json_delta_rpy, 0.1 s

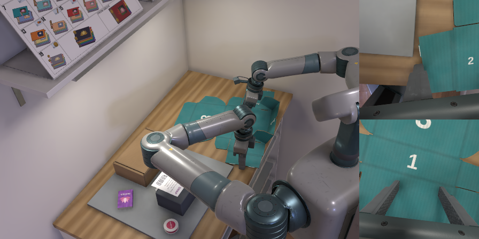R 690 -201 18, 17 19 -97, 73 -68 0, 91. L 460 -9 12, -1 1 -100, 64 -77 -1, 0. Base. Camera -317 650 1161, 67 -35 -66, -53 -84 -9

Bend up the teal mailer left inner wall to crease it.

{"right": {"grip": 0.72}, "left": {"position": {"x": 2.0, "y": -2.3, "z": 10.3}}}
